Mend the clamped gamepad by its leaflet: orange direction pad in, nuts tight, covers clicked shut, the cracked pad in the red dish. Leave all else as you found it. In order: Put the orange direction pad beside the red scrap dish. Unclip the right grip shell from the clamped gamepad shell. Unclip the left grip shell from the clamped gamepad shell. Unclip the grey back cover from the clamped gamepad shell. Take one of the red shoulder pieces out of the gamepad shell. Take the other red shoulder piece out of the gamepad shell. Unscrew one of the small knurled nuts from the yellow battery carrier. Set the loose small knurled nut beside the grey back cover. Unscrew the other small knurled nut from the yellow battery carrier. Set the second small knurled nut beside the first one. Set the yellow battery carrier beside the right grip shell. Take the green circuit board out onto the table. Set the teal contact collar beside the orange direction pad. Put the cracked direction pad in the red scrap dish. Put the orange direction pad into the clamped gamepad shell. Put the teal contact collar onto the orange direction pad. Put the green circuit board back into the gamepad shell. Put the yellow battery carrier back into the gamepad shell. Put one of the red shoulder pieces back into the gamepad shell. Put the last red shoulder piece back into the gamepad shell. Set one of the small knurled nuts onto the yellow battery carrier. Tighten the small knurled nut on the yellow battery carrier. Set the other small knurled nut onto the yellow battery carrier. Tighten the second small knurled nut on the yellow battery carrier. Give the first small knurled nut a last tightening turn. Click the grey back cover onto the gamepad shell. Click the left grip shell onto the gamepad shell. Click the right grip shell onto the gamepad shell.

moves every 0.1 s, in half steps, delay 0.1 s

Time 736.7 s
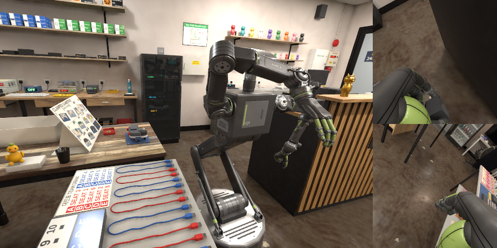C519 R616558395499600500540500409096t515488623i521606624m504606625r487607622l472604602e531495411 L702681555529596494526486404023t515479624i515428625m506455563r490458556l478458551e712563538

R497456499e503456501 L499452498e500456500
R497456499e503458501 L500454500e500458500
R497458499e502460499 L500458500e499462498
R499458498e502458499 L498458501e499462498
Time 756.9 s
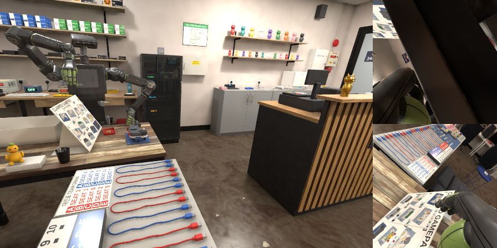C519 R323537532499600500542500409096t515488623i521606624m504606625r487607622l472604602e238471547 L405624585582524449553498585023t516479624i515428625m506455563r490457556l478458551e419552657

L498504501
L497502499
hold
Lt501488498i501511498
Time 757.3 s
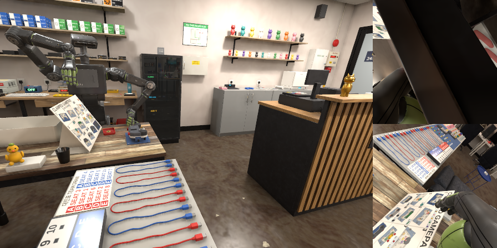C519 R323537532499600500542500409096t515488623i521606624m504606625r487607622l472604602e238471547 L404625585582524449553498585023t516479624i515428625m506455563r490457556l478458551e418553656

Lt500496499i500504499
Lt500501500i500499500
Lt500503500i500497500
Lt500505500i500495500
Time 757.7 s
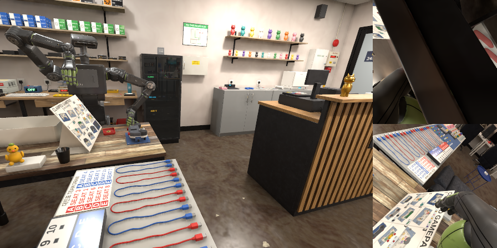C519 R323537532499600500542500409096t515488623i521606624m504606625r487607622l472604602e238471547 L404625585582524449553498585025t516480624i515427625m506455563r490457556l478458551e418553656

Lt500510500i500490500m500501505r500502503l501501504
Lt500507500i500492500m500501506r500501503l500501503
Li500496500m500500506r500502506l501502506
Lm500500506r500501503l500501503
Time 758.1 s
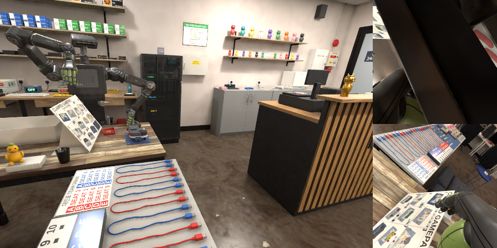C519 R323537532499600500542500409096t515488623i521606624m504606625r487607622l472604602e238471547 L404625585582524449553498585037t515489624i515418625m506456567r490458559l478459554e418553656

Lm500500505r500500502
L498496501m500501504r500500502l500500502
L498490501
L498480501m500500501r500500502
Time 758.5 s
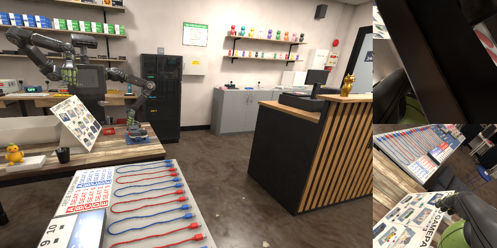C519 R323537532499600500542500409096t515488623i521606624m504606625r487607622l472604602e238471547 L404625585582524449553498585037t516489624i515418625m506457573r490459563l478460557e418553656

L498468501r500500502l501500502
L498456501
L498444501t499500500
L498442501r500501501
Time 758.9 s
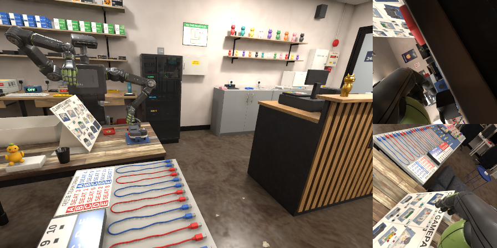C519 R323537532499600500542500409096t515488623i521606624m504606625r487607622l472604602e238471547 L404617585582525449553498585037t516489624i515418625m506456574r490459565l479461559e419549660

L498462501
L498486501
hold
hold
hold
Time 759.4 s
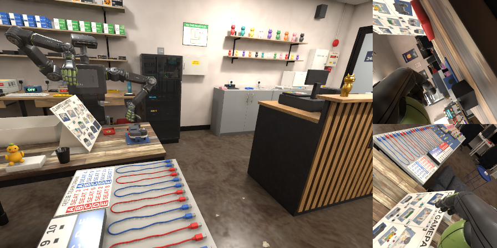C519 R323537532499600500542500409096t515488623i521606624m504606625r487607622l472604602e238471547 L404611585582525449553498585037t515489624i515418625m506456574r490460566l479461559e419544665

L501492502510508505500t500505500i500495500
L503484501523516511500
L503480501528520514500
L503482503528520514500
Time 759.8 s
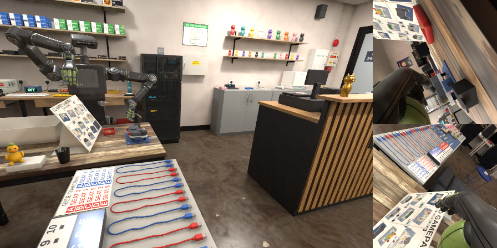C519 R323537532499600500542500409096t515488623i521606624m504606625r487607622l472604602e238471547 L405610585577535446560492580043t515493624i515414625m506456574r490460566l479461559e419539670

L503482503529520511500
L503484501527520512500
L500486500523518513500
L501490502523516511500
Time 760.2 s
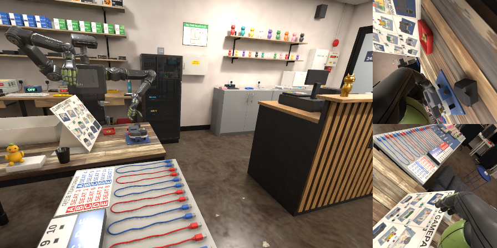C519 R323537532499600500542500409096t515488623i521606624m504606625r487607622l472604602e238471547 L406607585565553445571484568044t515494624i515413625m506456574r490460566l479461559e415530681

L501492502520514510500
L502492499515512508500
L502494499513510506500
L501494502513510506500
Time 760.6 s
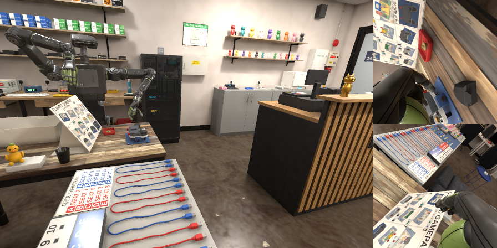C519 R323537532499600500542500409096t515488623i521606624m504606625r487607622l472604602e238471547 L406606585555564446579481558044t515494624i515413625m506456574r490460566l479461559e414527684

L501494502513510506500
L503494501515508506500
L502494499515508506500
L502496499513510506500
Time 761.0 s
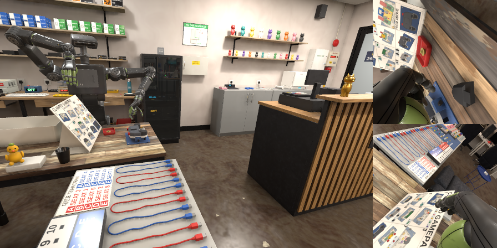C519 R323537532499600500542500409096t515488623i521606624m504606625r487607622l472604602e238471547 L406605586548572450584479550044t515494624i515413625m506456574r490460566l479461559e415523681

L499494498513510506500e504496488
L499494498518512509500
L501496497523518511500
L501496497526520514500
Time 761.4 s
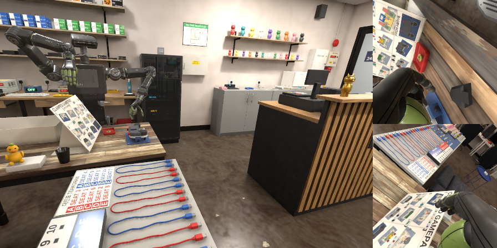C519 R323537532499600500542500409096t515488623i521606624m504606625r487607622l472604602e238471547 L406605586539580455589479540044t515494624i515413625m506456574r490460566l479461559e416522679

L501496497528520514500
L503498497528520514500
L503500497528520514500
L503500497529520511500
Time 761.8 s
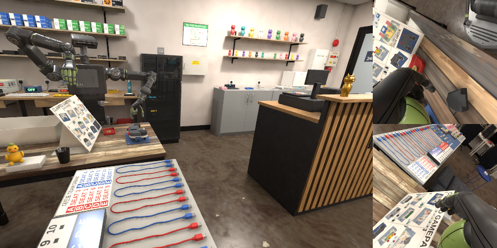C519 R323537532499600500542500409096t515488623i521606624m504606625r487607622l472604602e238471547 L407605585523592467596484522044t515494624i515413625m506456574r490460566l479461559e418533675

L504502499529520511500
L504504499529520511500
L503504497529520511500
L503506497529520511500
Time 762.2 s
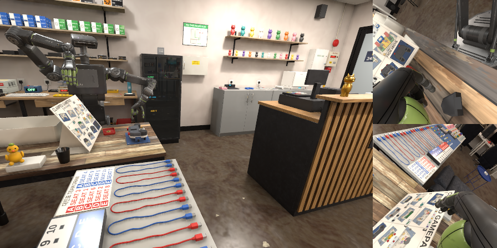C519 R323537532499600500542500409096t515488623i521606624m504606625r487607622l472604602e237471547 L407606585510598484599491504044t515494624i515413625m506456574r490460566l479461559e419547664

L501506497527520512500
L500502500520514508500
R496498501 L498498501510506503500
hold
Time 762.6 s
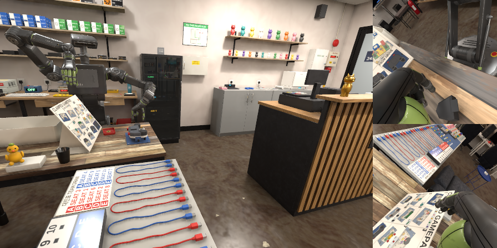C519 R323537532499600500542501409096t515488623i521606624m504606625r487607622l472604602e237471547 L407608585501600500600499491044t515494624i515413625m506456574r490460566l479461559e418555651

hold
hold
hold
Li500499500
L498498501t500503501i501496501m500500507
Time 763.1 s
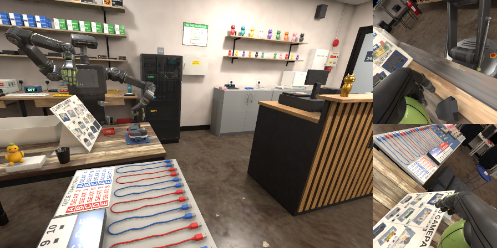C519 R323537532499600500542500409096t515488623i521606624m504606625r487607622l472604602e237471547 L407608585501600500600499491044t515494624i515413625m506456574r490460566l479461559e418555651

Lt500509501i504489501m499492528
Lt500514500i506488500m499465547
Lt500514498i507487498m500441542
Lt500510498i503492498m501453524
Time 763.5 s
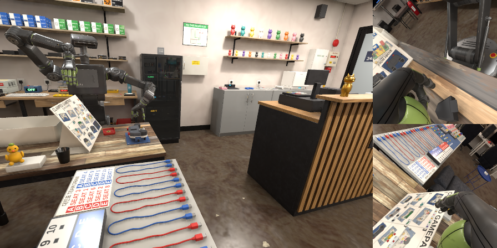C519 R323537532499600500542500409096t515488623i521606624m504606625r487607622l472604602e237471547 L407608585501600500600499491062t515503625i519402626m505449603r490460566l479461559e418555651

Li503495499m501471504
Lm501487499
Lm500492499
L498498501t500492502i500508501m500509500
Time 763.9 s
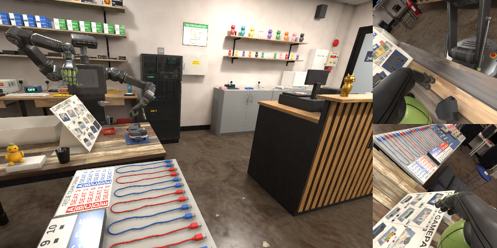C519 R323537532499600500542500409096t515488623i521606624m504606625r487607622l472604602e237471547 L407608585501600500600499491096t515512623i523396625m506398626r490460566l479461559e418555651

L496502499t500483502i500512501m500512500
L496506499m500511500
L496508499500502500500t500489500m500511500
L496508499t500492500i500505499m500505500
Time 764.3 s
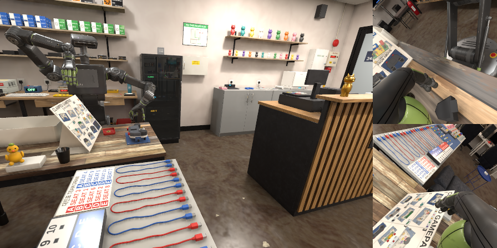C519 R323537532499600500542500409096t515488623i521606624m504606625r487607622l472604602e237471547 L407609585501600500600499491076t515498625i523408627m506406625r490460566l479461559e418556651

L496508499t500497499i500507499m500505499
L496506499t500497500i500502500m500503500
L495506497499502503500i500503500m500503500
L495508497t500497500i500501500
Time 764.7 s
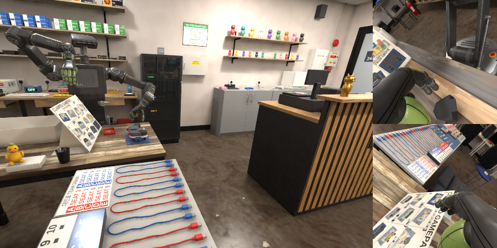C519 R323537532499600500542500409096t515488623i521606624m504606625r487607622l472604602e237471547 L407611585501600500600499490064t515492624i523414626m506413625r490460566l479461559e417557650

L496508499t500501500i500499500
L496506499t500498500i500499500m500502500
L496506499500502500500t500501500i501500500m500501500
L496508499t500497500i500501500m500502500
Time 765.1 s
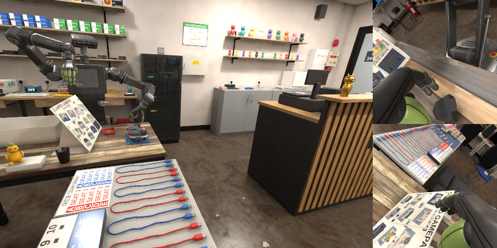C519 R323537532499600500542500409096t515488623i521606624m504606625r487607622l472604602e237471547 L406613584499600500599501489062t515491625i523413626m506415625r490460566l479461559e417558649

L496508499t501491499i500505499m500504499r500500498l500500498
L497506499t501484499i499507500m500507499r500500497
Lt500503500i500501500m500498500r500500501l500500501
L498498501l500500501
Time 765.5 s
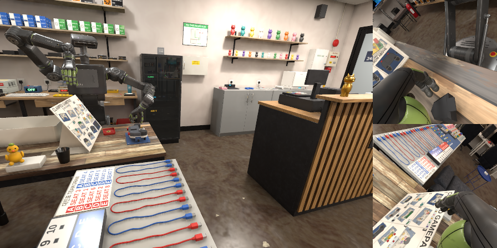C519 R323537532499600500542500409096t515488623i521606624m504606625r487607622l472604602e237471547 L406615584499600500599501489049t516483624i523418625m506420625r490460564l478461558e417559648

Lr500500502
hold
Ll501500500
hold
L496502501
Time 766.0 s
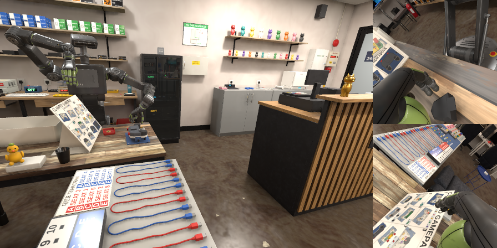C519 R323537532499600500542500409096t515488623i521606624m504606625r487607622l472604602e237471547 L406615584499600500599501489060t515490625i524416626m506416625r490460566l478461559e417559648

L496510501
L496516501
L496518501
L496518499
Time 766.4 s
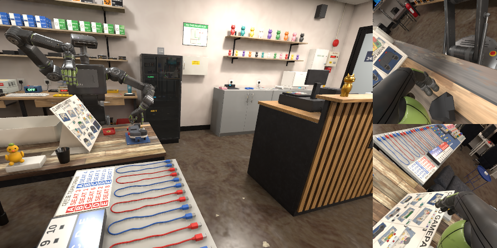C519 R323537532499600500542500409096t515488623i521606624m504606625r487607622l472604602e237471547 L406618584499600500599501489060t515491625i524416626m506416625r490460566l479461559e416560648

L497516499
L498512501
L499506503
L498502501
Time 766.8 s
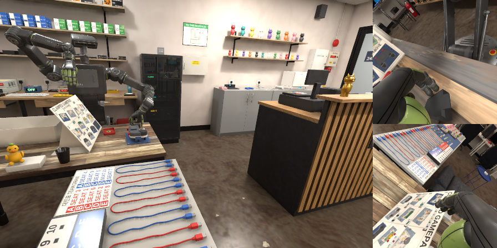C519 R323537532499600500542500409096t515488623i521606624m504606625r487607622l472604602e237471547 L405622584499600500599501489060t515491625i524416626m506416625r490460566l479461559e415561648

hold
hold
Lt500498500i500502500m500502500
Lt500488500i500511500m500512500
Li500512500
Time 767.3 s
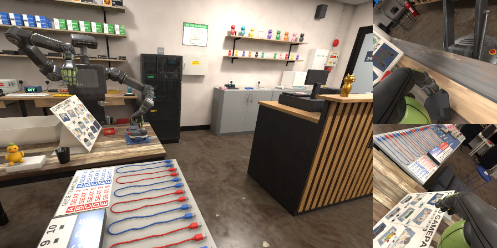C519 R323537532499600500542500409096t515488623i521606624m504606625r487607622l472604602e237471547 L405622584499600500599501489060t515491625i524416626m506416625r490460566l479461559e415562648

Lt500489500i500512500m500512500
Lt500501500i500506500m500505500
Lt500494499i500503499m500502499
Lt501482496i499506498m500505498r500500497l500500498
